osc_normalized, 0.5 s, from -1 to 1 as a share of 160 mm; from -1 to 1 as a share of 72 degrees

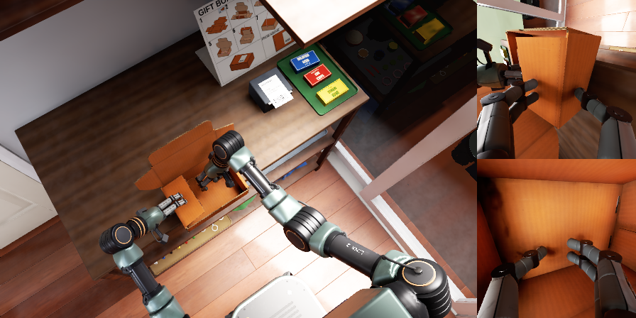R 624 -32 887, 0 34 -94, 0 94 34, 30, tips 0 -23 145, 12 24 146, -12 24 146. L 603 107 938, 14 -74 -66, 0 67 -75, 56, tips 0 37 145, 12 -36 146, -12 -36 147. Base. Camera 278 94 2089, 28 -20 -94, -56 -83 1

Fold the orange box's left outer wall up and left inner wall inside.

[-0.001, 0.001, 0.001, 0.000, 0.000, 0.000, 0.25, 0.000, 0.004, -0.007, 0.000, 0.000, 0.000, 0.000, 0.000, 0.000, 0.004, -0.008, -0.039, 0.089, 0.013, -0.013, 0.32, 0.000, -0.062, -0.001, 0.000, 0.000, 0.000, 0.000, 0.064, -0.002, 0.000, 0.000, 0.000]
